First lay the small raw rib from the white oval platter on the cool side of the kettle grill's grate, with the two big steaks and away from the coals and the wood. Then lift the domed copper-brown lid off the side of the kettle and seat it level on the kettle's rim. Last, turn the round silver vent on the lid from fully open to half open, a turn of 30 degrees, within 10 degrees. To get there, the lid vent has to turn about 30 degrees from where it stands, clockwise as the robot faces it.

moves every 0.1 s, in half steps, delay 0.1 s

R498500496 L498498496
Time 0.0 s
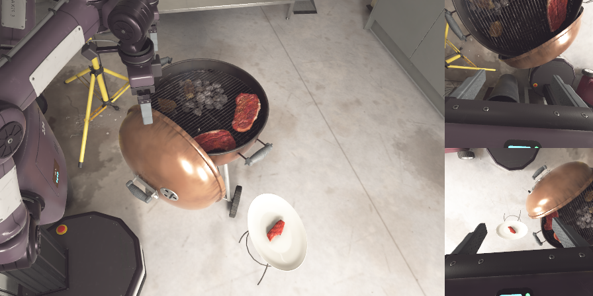C554 R471646386500600500473500596110e429592322 L461679488500600500526500404110e389608464

R508512485499488498500 L501496493501502497500
R527528468496472495500e521498464 L506494489500502496500e496496497
R541544452494456492500e522498452 L509492481499504494500e495494494
R552552445492446488500e533504452 L510488478501506493500e490496493
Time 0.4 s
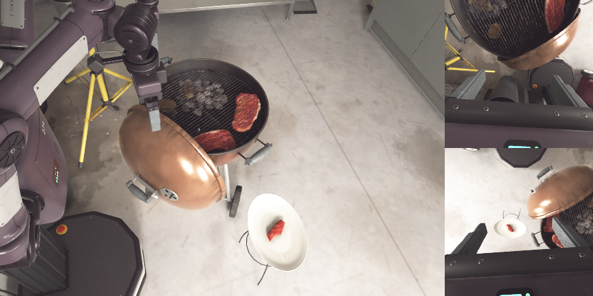C554 R477652380504600497455504589110e433592314 L462678486503600500524499403110e387607463

R554556446492442488500 L510488478500506491500e490498498
R557556451492442488500 L512488479498506492500
R558554459491442486500e540514468 L510490480498506492500
R560554463490440487500e551520472 L511490477500508491500
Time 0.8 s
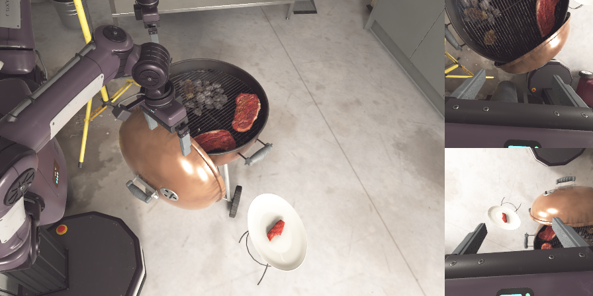C554 R490665370515599495421515560110e441594305 L465676482509600499520497402110e384607463

R560554468490440487500e550524474 L513488476500508491500
R562552471490442487500e550528474 L513486476498508492500
R560550478490442487500e550528479 L511486477498506492500
R562548486490442487500e550530483 L514486478500506491500
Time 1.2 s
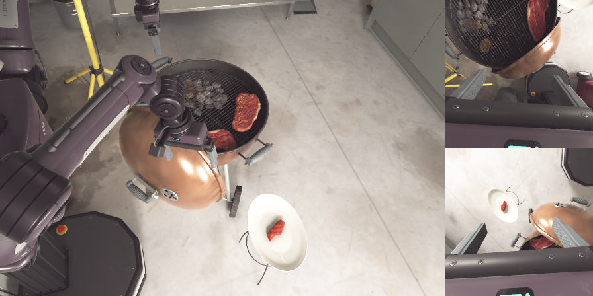C554 R504677364526597496405526517110e452600299 L468674477515599498514496401110e382608464

R564546494489442485500e544530490 L514486478501508493500
R566546500489442485500e543532493 L513486476499508494500
R567544506490442483500e548538495 L513482476498510492500
R569544514489444481460e547538500 L514482478498510492460
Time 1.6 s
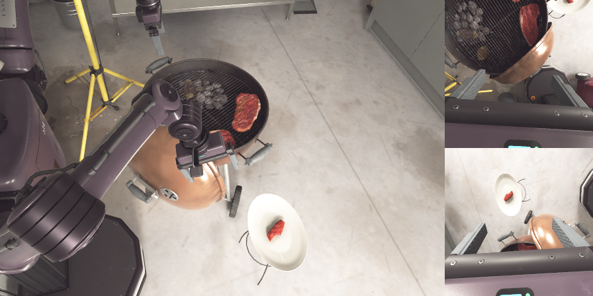C554 R519688364537593502411536472110e462607296 L471670472521598496507495400110e380608464

R567542521486444480460e539532513 L516480477499508494500e509504505
R568540528486444480460e538536515 L516478477501508493500
R571538533485444478500e536534521 L517478479501510493500
R571536538485446478460e537538522 L518474476499512494500
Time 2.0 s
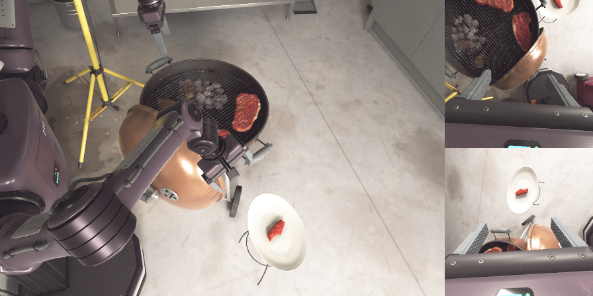C554 R535697371547587510438541434091e470614299 L475666468526597495500495400077e381608465

R570536540484446476473e540546523 L518472476499512494500
R571536542482446475500e540552523 L518470478499512494500
R570536540482446475500e539556522 L518466478498512492500
R569538538482448475500e537564513 L518466476498512492500
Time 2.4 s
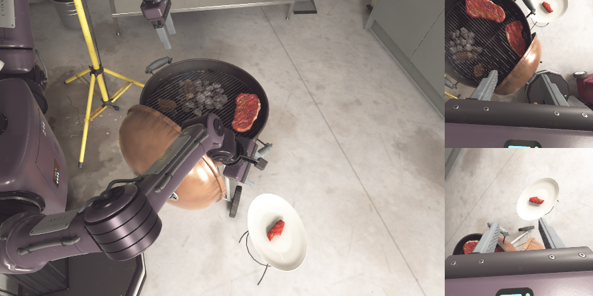C554 R551706380556581520478537410064e478625304 L480660464530595491490494401070e382607463

R567540530481448474500e538572506 L519462475498512492500
R567540520480446476500e533572500 L521460475498514490500
R565542507481446478500e527566496 L520458477498514490500
R561546498481446478500e521562492 L520456477498514490500
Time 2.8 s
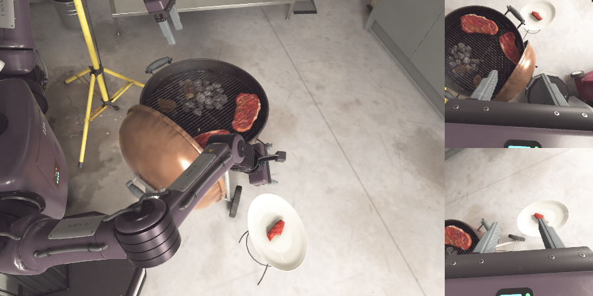C554 R566716385559575531522522405064e485640303 L485651459535593486479493402070e384605461

R558550486481446478500e518564487 L519454475498514490500
R556552474484444479500e516560486 L519454475498514490500e522500499
R548548466488450484500e510554489 L517458479498514490500e523502502
R537540465490458489500e507550490 L513466485497510493500
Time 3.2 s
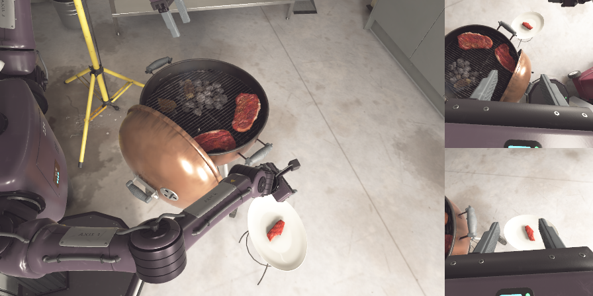C554 R577726381555572542556506417064e487649301 L489643455539590481470493405070e386604460

R522522476494472492500 L507476488497506495500
R507506490
hold
hold
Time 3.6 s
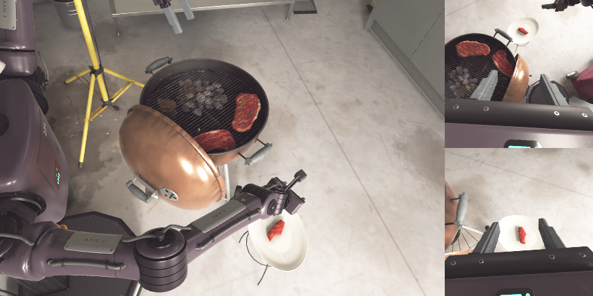C554 R581731377551571549569500428064e488655299 L491639453541588478466493406070e387604459

hold
hold
hold
R496498497 L496498497
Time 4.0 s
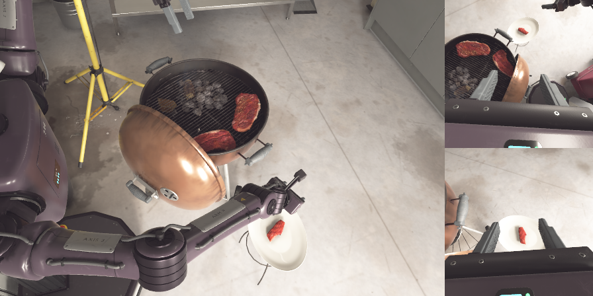C554 R581731377551571549569500428064e488655299 L491639453541588478466493406070e387604459

hold
L496498497
hold
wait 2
R497500499 L497502499
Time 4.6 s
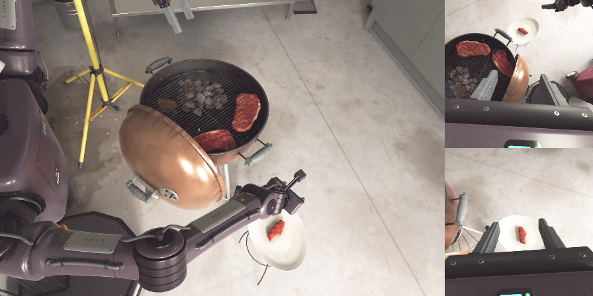C554 R581731377551571549569500427064e488655299 L491639453541588478466493406070e387604459

R496508497e501514506 L497508499e507510501
R496516497e501524506 L496516497e506518499
R499522498e501530506 L498522496e505524497
R499526498e501534506 L499526498e508528498
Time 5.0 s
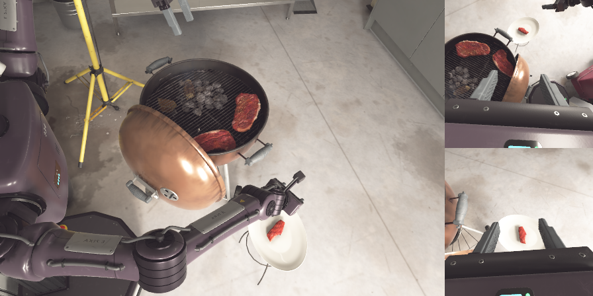C554 R581733377551571549569500427064e488657299 L490641453541588478466493406070e387606460

R497532499e501540506 L499534498e506534499
R497538499e501544506 L496540497e505540502
R499544498e502548508 L496544497e504544505
R497548499e502550508 L497546499e504544505
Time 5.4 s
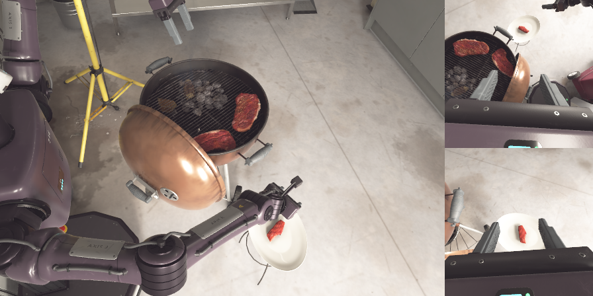C554 R581742377551571549569500427064e488668299 L491650453541588478466493406070e387616460

R497544499e502548508 L499544498e505542502
R497538499e501544506 L499538498e506540499
R496534497e501542506 L497536499e508538498
R496536497e501542506 L496536497e506538499
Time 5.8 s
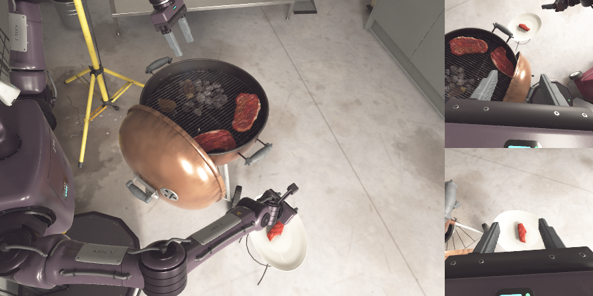C554 R581752377551571549569500428064e488677299 L491660453541588478466493406070e387625461

R499538498e501544506 L496538497e506538499
R499536498e501544506 L497536499e505538497
R497536499e501544506 L499536498e508540498
R497536499e501544506 L499536498e508540498
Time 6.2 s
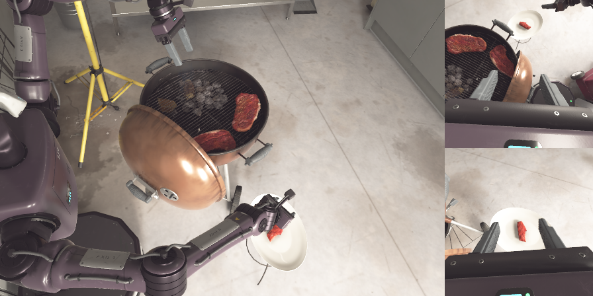C554 R581761377551571549569500427064e488685299 L491669453541588478466493406070e387634461

R497538499e501544506 L497538499e506540499
R497538499e501544506 L497538499e506540499
R497536499e501544506 L497536499e505538497
R499538498e501544506 L499540498e506540499
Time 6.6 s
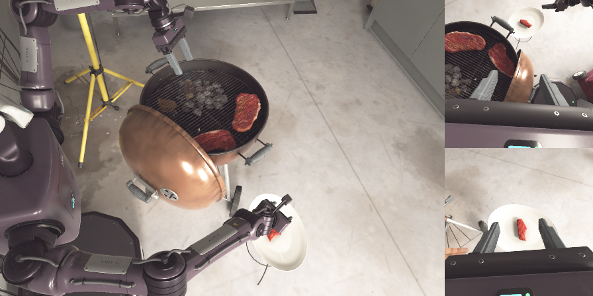C554 R581770377551571549569500427064e488694299 L491678453541588478466493406070e387643461

R499540498e501544506 L498540496e506540499
R497538499e501544506 L497538499e506540499
R497536499e500544504 L497536499e506540499
R499536498e500544504 L499536498e506540499
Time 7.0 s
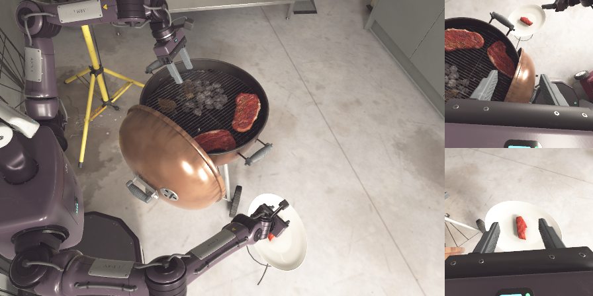C554 R581779377551571549569500427064e488703299 L491687453541588478466493406070e387652461

R499536498e501544506 L499536498e505538497
R497536499e501542506 L497536499e505538497
R497540499e501544506 L496540497e505540502
R497536499e501542506 L498536496e506538499
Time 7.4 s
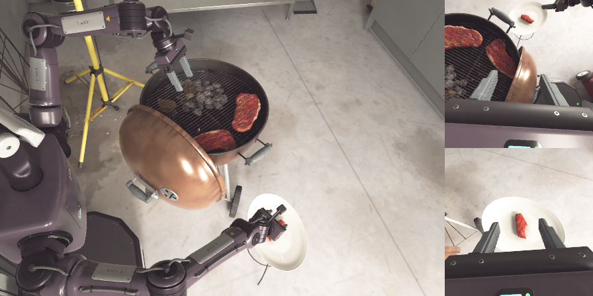C554 R581787377551571549569500427064e488712299 L491695453541588478466493406070e387661461

R499536498e501544506 L499538498e506538499
R499536498e500544504 L497538499e504540500
R497538499e500544504 L497536499e506540499
R497536499e500544504 L497536499e506540499
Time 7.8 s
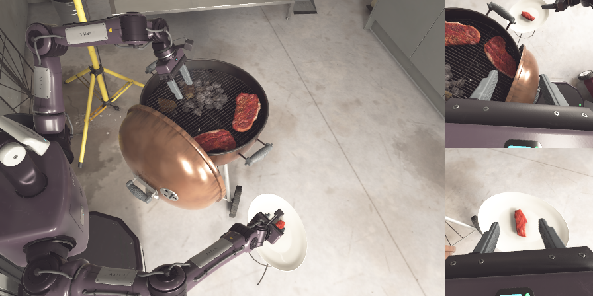C554 R581795377551571549569500427064e488719299 L491703453541588478466493406070e387667461

R499538498e501544506 L499540498e504540500
R499538498e501542506 L499538498e506538499
R497536499e501542506 L499536498e506538499
R497536499e500542504 L497536499e504538500
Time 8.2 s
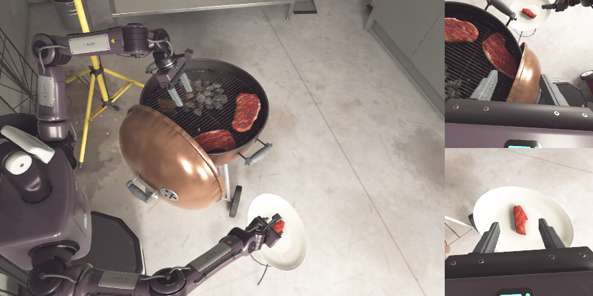C554 R581805377551571549569500427064e488729299 L491713453541588478466493406070e387678461

R499536498e501542506 L497536499e504538500
R499536498e501542506 L499536498e505538497
R497536499e500544504 L499536498e505540497
R497538499e500546504 L497538499e504540500
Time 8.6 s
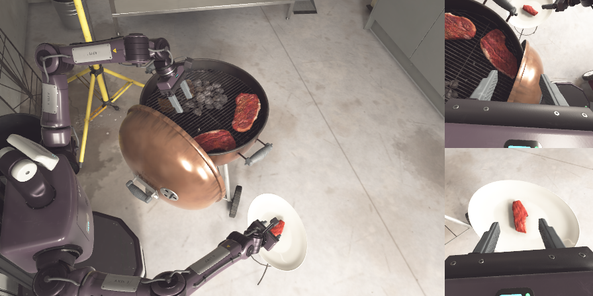C554 R581813377551571549569500427064e488738299 L491721453541588478466493406070e387687461

R499538498e501544506 L497538499e504540500
R499538498e501544506 L499538498e504540500
R500536500e500544504 L499538498e506540499
R499534498e500542504 L499536498e505538497
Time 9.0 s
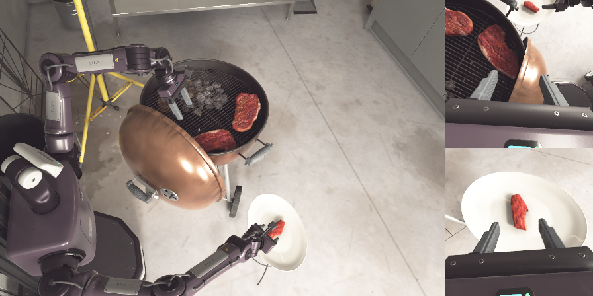C554 R581822376551571549569500428064e488747299 L491730453541588478466493406070e387696461

R497528499e500538504 L497528499e506534493
R497522499e499532503 L497522499e507530492
R498514501e500524504 L499516498e507522497
R500508500 L499510498e506512499
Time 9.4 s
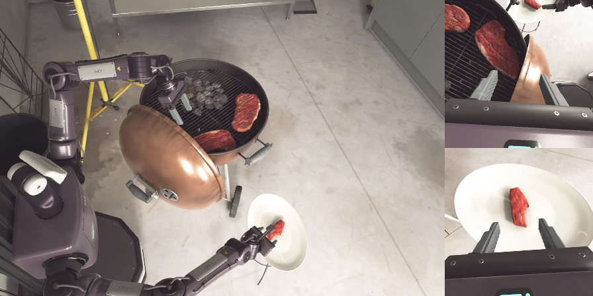C554 R581829376551571549569500427064e488753299 L491737453541588478466493406070e387702459

hold
hold
hold
R508522507
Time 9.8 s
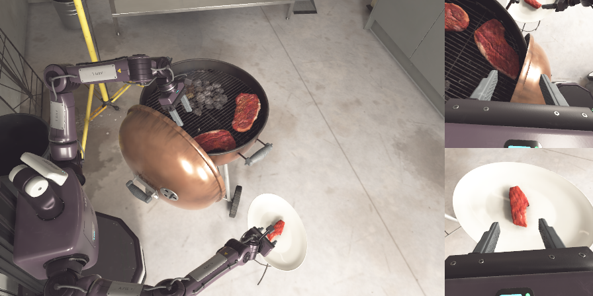C554 R581829377551571549569500427064e488754299 L491737453541588478466493406070e387703459

R518544516
R524558522
R524558522
R518548520
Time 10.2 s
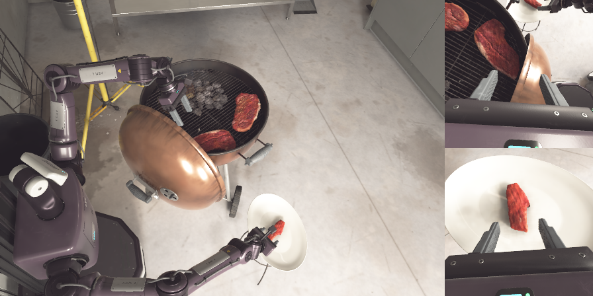C554 R586839380551571549569500428064e489761307 L491737453541588478466493406070e387702459

R513532514
R505514506
R500504500
hold
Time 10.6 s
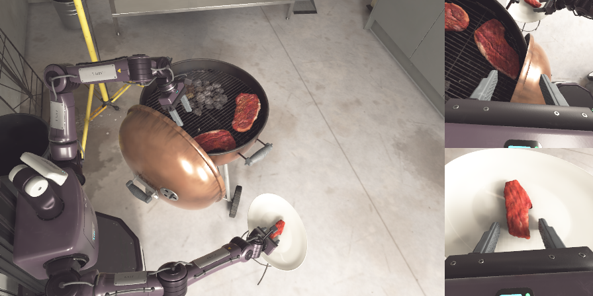C554 R588845383551571549569500428064e488769316 L490737453541588478466493406070e387702459

R497504499500500500460
R497504499500500500460
R497504499500500500460
R497504499500500500460
R496504497498500501471
